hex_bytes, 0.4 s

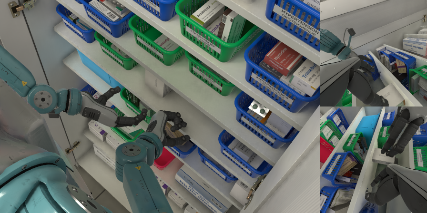R 97 909 471, 79 58 19, -17 -9 98, 11, tips 15 28 124, 15 65 125, 6 44 74. L -45 886 538, 66 38 65, -69 -4 72, 82, tips 15 2 124, 21 -95 125, 4 -95 125. Camera 1956, 4 86 51, 100 -4 0

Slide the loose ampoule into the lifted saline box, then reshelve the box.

752902968880888741E138008008008008008008008008007C380589074E8EC734251800800800800800800800800800
